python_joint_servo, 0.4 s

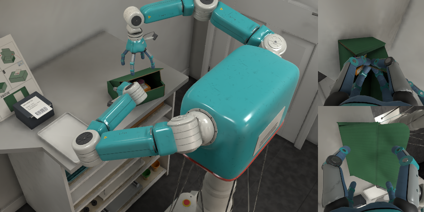R joints 107 22 -88 63 -61 86 126, 483 1 188, -13 4 -99, -40 91 9, 118, tips 0 -66 123, 65 0 123, 0 66 123, -66 0 123. L joints 56 49 -64 125 -155 65 128, 489 92 97, 70 -38 -61, 66 67 35, 4, tips 0 9 120, 10 0 120, 0 -9 120, -9 0 120. Torso joints 472. Base. Camera -355 917 1164, 44 -56 -70, -77 -64 3
right.servo_j([1.865, 0.383, -1.543, 1.103, -1.061, 1.507, 2.202])
right.gripper.move(0.118)
right.move_thumb(0.000, -0.066, 0.123)
right.move_index(0.065, 0.000, 0.123)
right.move_middle(0.000, 0.066, 0.123)
right.move_ring(-0.066, 0.000, 0.123)
left.servo_j([0.986, 0.847, -1.119, 2.180, -2.708, 1.143, 2.240])
left.gripper.move(0.004)
left.move_thumb(0.000, 0.009, 0.120)
left.move_index(0.010, 0.000, 0.120)
left.move_middle(0.000, -0.009, 0.120)
left.move_ring(-0.009, 0.000, 0.120)
torso.move(0.472)
base.move(0.000, 0.000, 0.000)

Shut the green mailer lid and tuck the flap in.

right.servo_j([1.864, 0.381, -1.542, 1.102, -1.061, 1.508, 2.199])
right.move_ring(-0.065, 0.000, 0.123)
left.servo_j([0.960, 0.894, -1.097, 2.274, -2.704, 1.182, 2.256])
left.gripper.move(0.029)
left.move_thumb(0.000, 0.022, 0.123)
left.move_index(0.024, 0.000, 0.123)
left.move_middle(0.000, -0.022, 0.122)
left.move_ring(-0.024, 0.000, 0.123)
